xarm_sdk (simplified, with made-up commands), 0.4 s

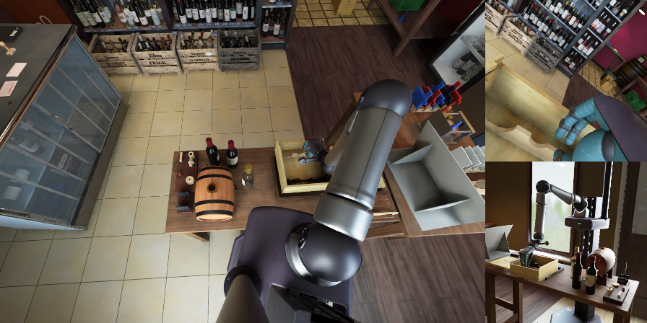R 549 -21 67, 21 7 -98, 93 30 22, 11, tips 14 32 124, 24 58 125, 6 59 125, -10 43 56, -22 42 51. Base. Camera 3 169 941, 42 11 -90, 25 -97 0
arm.set_servo_cartesian([549.3, -21.0, 66.9, 167.2, -0.1, 107.7])
arm.set_gripper_position(101)
arm.move_thumb(14.1, 32.4, 124.0)
arm.move_index(24.3, 58.3, 124.6)
arm.move_middle(5.8, 59.2, 124.7)
arm.move_ring(-10.0, 43.0, 55.6)
arm.move_little(-22.0, 41.9, 50.8)
base.move(0.0, 0.0, 0.0)

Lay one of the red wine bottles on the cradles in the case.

arm.set_servo_cartesian([544.5, -22.3, 126.4, 167.3, -0.1, 107.7])
arm.set_gripper_position(112)
arm.move_thumb(15.2, 32.7, 124.0)
arm.move_index(23.3, 61.3, 125.7)
arm.move_middle(5.8, 60.7, 124.8)
arm.move_ring(-9.9, 40.5, 63.5)
arm.move_little(-22.2, 40.0, 56.3)
base.move(0.0, -0.1, 0.0)
